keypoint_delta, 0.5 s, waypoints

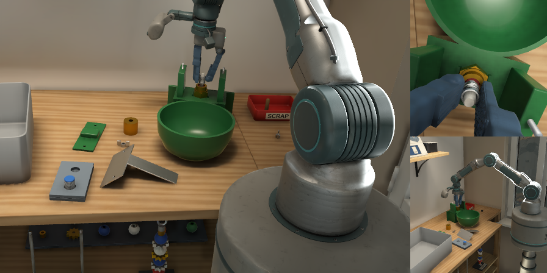R 38 585 1344, 0 100 0, -100 0 8, 18. Base. Camera 741, 5 50 86, 100 -9 0

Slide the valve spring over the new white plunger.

R500509500514499499488499501 B500500500
